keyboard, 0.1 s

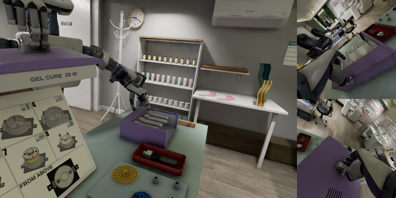R -276 6 432, 0 100 0, 70 0 -71, 12, tips 16 32 124, 24 59 125, 6 60 125, -10 43 56, -22 42 51. L -19 290 833, 19 98 -7, -91 20 37, 42, tips 16 -14 124, 15 -96 124, 6 -45 64, -10 -43 56, -22 -41 51. Base. Camera 1199, 3 27 96, 100 -9 0

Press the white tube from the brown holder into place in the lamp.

R> x12 L> r3 i1 j3 x8 thumb 0 1 1 index 0 2 1
